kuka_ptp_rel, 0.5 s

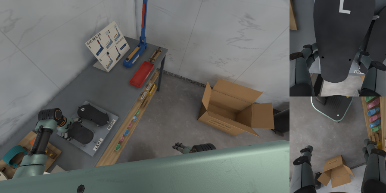R joints -51 0 135 0 -80 -32, 165 -237 927, 6 0 -100, 85 53 5, 126, tips 0 -75 146, 12 74 147, -12 74 147. L joints -2 28 88 29 -86 148, 407 405 885, 1 -1 -100, 86 -51 1, 93, tips 0 56 145, 12 -55 147, -12 -55 147. Torso joints 901. Base. Camera 120 -8 1649, 54 -7 -84, -13 -99 0

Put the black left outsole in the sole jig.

R: PTP_REL {A1 0.00, A2 0.05, A3 0.00, A4 0.04, A5 0.00, A6 0.04}
L: PTP_REL {A1 0.23, A2 -0.41, A3 -1.01, A4 -0.40, A5 0.65, A6 -0.25}
L: GRIP(78.3)
